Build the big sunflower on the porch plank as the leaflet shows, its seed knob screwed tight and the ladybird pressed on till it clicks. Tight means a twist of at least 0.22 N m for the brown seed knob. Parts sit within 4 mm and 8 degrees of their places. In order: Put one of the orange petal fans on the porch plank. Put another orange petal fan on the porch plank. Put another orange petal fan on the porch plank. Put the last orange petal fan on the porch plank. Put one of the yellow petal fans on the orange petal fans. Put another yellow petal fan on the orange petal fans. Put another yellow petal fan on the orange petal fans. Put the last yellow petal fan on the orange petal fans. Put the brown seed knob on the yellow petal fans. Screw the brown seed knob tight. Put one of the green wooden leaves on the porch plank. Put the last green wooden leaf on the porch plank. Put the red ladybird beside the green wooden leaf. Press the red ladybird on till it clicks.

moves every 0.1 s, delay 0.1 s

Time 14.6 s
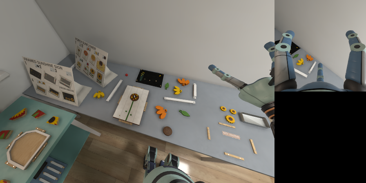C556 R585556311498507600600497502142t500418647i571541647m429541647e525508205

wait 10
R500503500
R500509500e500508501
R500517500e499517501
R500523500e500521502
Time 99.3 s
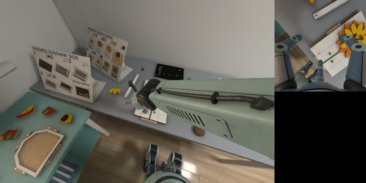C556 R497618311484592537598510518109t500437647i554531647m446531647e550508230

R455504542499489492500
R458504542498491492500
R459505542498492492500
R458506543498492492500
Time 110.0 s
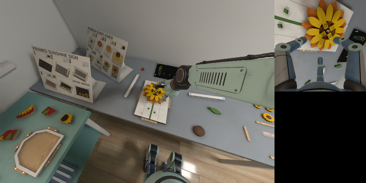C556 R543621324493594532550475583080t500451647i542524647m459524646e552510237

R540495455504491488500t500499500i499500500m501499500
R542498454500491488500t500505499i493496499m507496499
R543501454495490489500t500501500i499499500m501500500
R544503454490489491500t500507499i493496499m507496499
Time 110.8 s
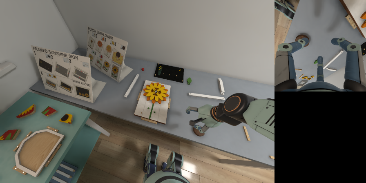C556 R579622284504598518516481597072t500455647i537522646m462521646e546505211

R525523476485494503500
R514523486491496501500
R505518495
R501510499
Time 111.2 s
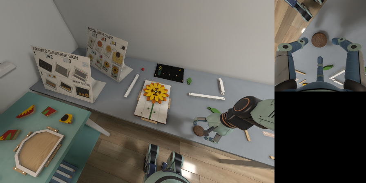C556 R587631275500600501507499600074t500455647i538522646m461522647e550506223

hold
hold
hold
hold
R500504500499501500500
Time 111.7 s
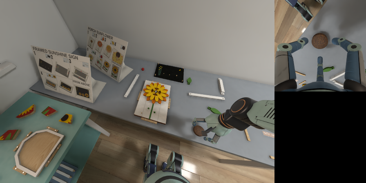C556 R587632275500600501507499600074t500455647i538522646m461522647e551507225

R499508499
R500512499
R500514499
R500513499
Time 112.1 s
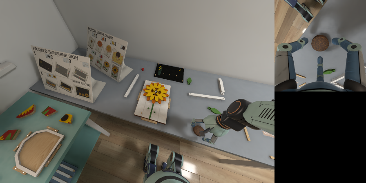C556 R587637274500600500508500600074t500455647i538522646m461522647e554508229

R500512499
R500509500
R500505500
R500502500
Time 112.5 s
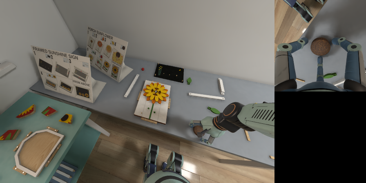C556 R587641274500600500508500600074t500455647i538522646m461522647e555509232

hold
hold
Rt500506500i495497501m505497500
Rt500512500i490494501m511494500
Rt500513500i490494500m511494500
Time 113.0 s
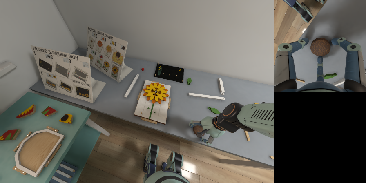C556 R587641274500600500508500600068t500458647i536521647m463521647e556509232

Rm507496500
Rt500505498i493496498m506497498
Rt500511496i485492495m514492495
Rt500517493i478487490m522488490
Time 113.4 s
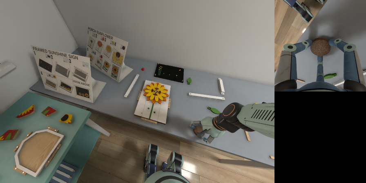C556 R587641274500600500508500600052t500467647i530517647m470517647e556509232

Ri478487490
hold
Rm521488491
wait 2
R500494500
R499486501
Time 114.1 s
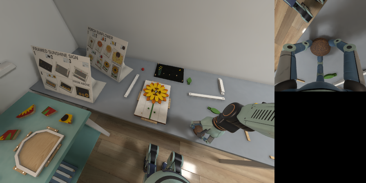C556 R587641274500600500508500600050t500468646i529516646m471517646e556509232

R497474502501497500500
R494465505502491499500
R486465513506480497500
R478473520510468495500
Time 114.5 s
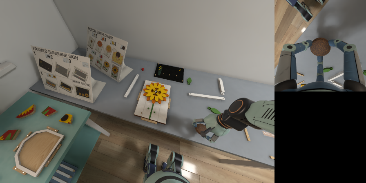C556 R586631275501600501502499600050t500468646i529516646m471517646e550506223

R474484524511461493500
R471491527512458491500
R470496528511457490500
R470498528509457489500
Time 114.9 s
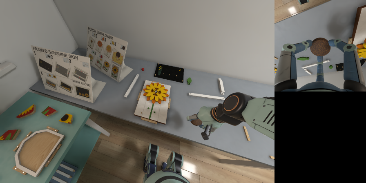C556 R576622286506598519450487585050t500468646i529516646m471516646e546505212

R470498529506457488500
R469498530505456487500
R469499530504456488500
R469499530503457488500
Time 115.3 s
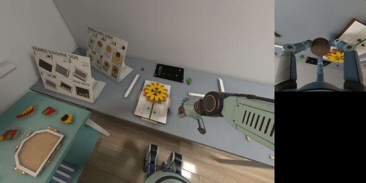C556 R563621299506594532407494535050t500468646i529516646m471516646e550505213

R469500530502457487500
R469500531500457487500
R470501531497457487500
R470501531495458487500
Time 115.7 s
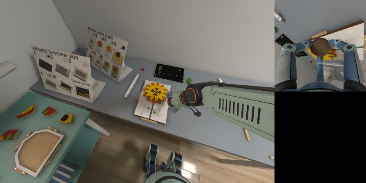C556 R550621312501593536405513471050t500468646i529516646m471516646e552506223

R469502531491457488500
R470502530488458489500
R472502529486459491500i478489491
R474503528485461493500
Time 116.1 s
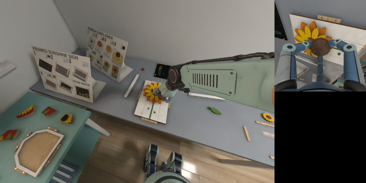C556 R537622325499597523444519419050t500468646i529516646m471516646e550511240

R478504523487468496500
R483504517490475498500
R491505510494485499500
R496506505497494500500
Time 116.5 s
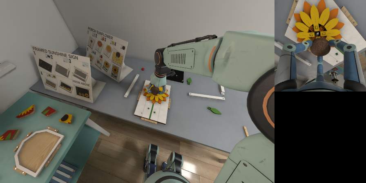C556 R527623334500600503490503401050t500468646i529517646m471516646e545519258

R499504501
R500502500
R500500500501500500500
R500500500
